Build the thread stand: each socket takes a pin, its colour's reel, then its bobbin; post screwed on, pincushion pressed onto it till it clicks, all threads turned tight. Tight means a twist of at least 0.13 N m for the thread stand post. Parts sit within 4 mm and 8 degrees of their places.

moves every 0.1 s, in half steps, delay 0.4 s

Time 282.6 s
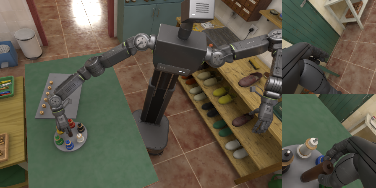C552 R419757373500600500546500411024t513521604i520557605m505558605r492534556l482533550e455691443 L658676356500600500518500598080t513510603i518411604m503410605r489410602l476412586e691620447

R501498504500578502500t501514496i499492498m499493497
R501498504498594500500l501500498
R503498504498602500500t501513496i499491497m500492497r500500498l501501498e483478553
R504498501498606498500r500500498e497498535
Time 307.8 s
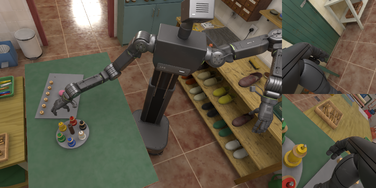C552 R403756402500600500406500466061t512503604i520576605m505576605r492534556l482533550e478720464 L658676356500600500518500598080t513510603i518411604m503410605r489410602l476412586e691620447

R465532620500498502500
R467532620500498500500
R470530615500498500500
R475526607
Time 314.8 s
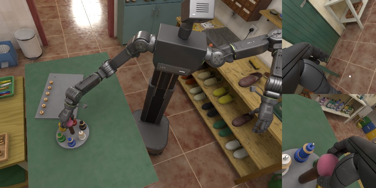C552 R422750378502600499448500415036t512517604i520565605m505565605r491536547l482535543e471715462 L658676356500600500518500598080t513510603i518411604m503410605r489410602l476412586e691620447

R500526502502500500500
R500526502
Rt501527491i498484496r500501500
R499520504
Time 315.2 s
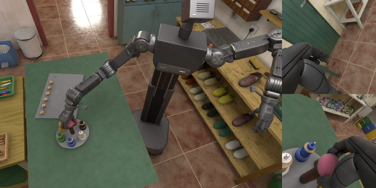C552 R422752378502600498448500415035t512517604i520565605m505565605r491536547l482535543e471715462 L658676356500600500518500598080t513510603i518411604m503410605r489410602l476412586e691620447

Rt503528491i498485497
hold
hold
R499508504
R499500504
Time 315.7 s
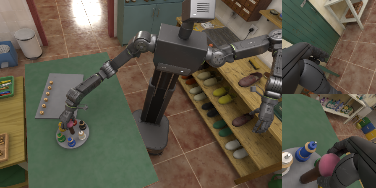C552 R422753378501600498448499415035t513516604i520563605m504564604r491536547l482535543e472715462 L659676356500600500518500598080t513510603i518411604m503410605r489410602l476412586e692620447

R499500504
hold
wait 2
R501498504t501521495i498489498m501489498
R499496504t500516497i499492499m501491499
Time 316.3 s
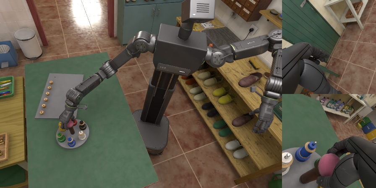C552 R422753378501600499448500415035t513516604i520563605m504564604r491536547l482535543e472715462 L658676356500600500518500598080t513510603i518411604m503410605r489410602l476412586e692620447

R499494504t500512498i499494499m501493499
R501492504t499509499i499495499m500494499
Rt499507499i499496499m500495499
R501494504t499505499i499497499m500496499l500500501
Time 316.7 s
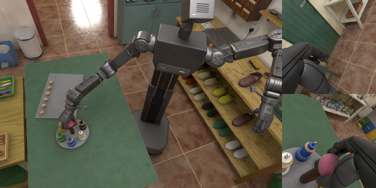C552 R422753378501600499448500415035t513516604i520564605m504565605r491536547l482535543e472715462 L658676356500600500518500598080t513510603i518411604m503410605r489410602l476412586e691620447

Rt499504499i499497500r500499501
Ri499497500r500499502l501499502
Rt499503500i499497500m500496500r500499503l501499502
Rt499502500i499498500m500497500r500500502
Rt500501500i500499500m500499500r500500499l500500499
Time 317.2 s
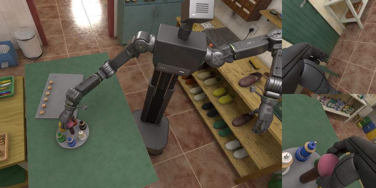C552 R422753378502600499448500415038t513515604i521565605m505566605r491536547l481535543e471715462 L658676356500600500518500598080t513510603i518411604m503410605r489410602l476412586e691620447

Rt500499500i500501500m500500499
Ri500501500m500501500
Rt500498500i500502500m500502500l500501500
Rt500497500i500502500m500502500l500501500
Rt500493500i500505500m500505500r500500501l500500501
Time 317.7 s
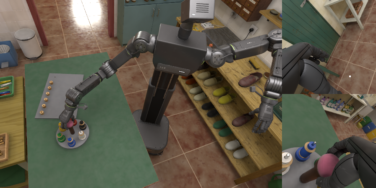C552 R422752378502600499448500415039t513515605i521566606m505567606r491535549l482534544e471715462 L658676356500600500518500598080t513510603i518411604m503410605r489410602l476412586e691620447

Rt500490500i499509500m500508500r500499503l501498502
Ri499507500m500506500r500499504l500499502
Rt500495500r500500503
R500496502r500501503l500500501
R500478502r500500502l500500501e501500496
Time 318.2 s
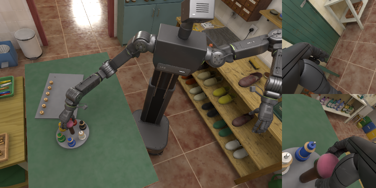C552 R422752378502600499448500415049t513509605i521571606m505571606r492535549l482534544e471715462 L658676356500600500518500598080t513510603i518411604m503410605r489410602l476412586e691620447

R501456504r500500502l500500501
R505426509l500500501
R511406523r500500501l501500501e463468536
R530412552r500499501l501500501e455454579
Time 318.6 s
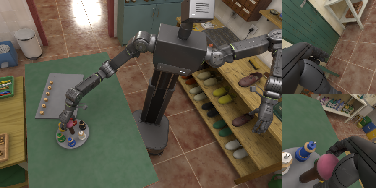C552 R422752378502600499448500415061t513503605i520577606m505576606r492535553l482533546e471715462 L658676356500600500518500598080t513510603i518411604m503410605r489410602l476412586e691620447

R546434582l500500501e456444617
R561466598l500500501e475446633
R563484600l500500501e494452626
R552496581e502460601
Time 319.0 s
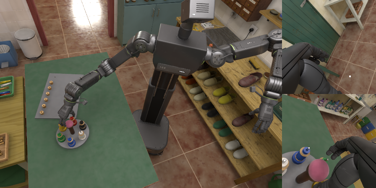C552 R423740380501600499447500415061t513502605i520577606m505576606r492534555l482533548e469713464 L658676356500600501518499598080t513510603i518411604m503410605r489410602l476412586e691620447

R539500561l500500501e510474571
R521500535
hold
R503502506
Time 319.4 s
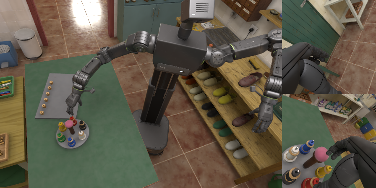C552 R432733396501600499447499415061t513502605i520577606m505576606r492534555l482533549e464705484 L658676357500600500518500598080t513510603i518411604m503410605r489410602l476412586e691620447

hold
hold
hold
hold
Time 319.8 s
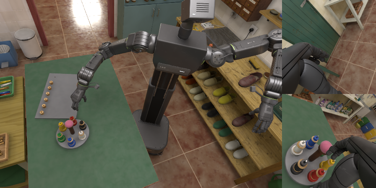C552 R436733402501600499448500415061t513502605i520577606m505576606r492534555l482533550e466702494 L658676356500600500518500598080t513510603i518411604m503410605r489410602l476412586e692620447

hold
hold
hold
hold
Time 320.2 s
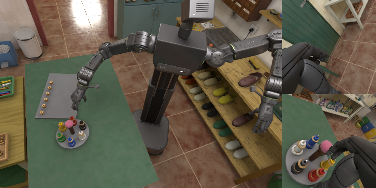C552 R436733402502600499448500415061t513502605i520577606m505576606r492534555l482533550e466702494 L658676356500600500518500598080t513510603i518411604m503410605r489410602l476412586e692620447

hold
hold
hold
hold
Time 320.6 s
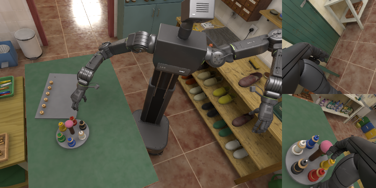C552 R436733402502600499448500415061t513502605i520577606m505576606r492534555l482533550e466702494 L658676356500600500518500598080t513510603i518411604m503410605r489410602l476412586e692620447

done
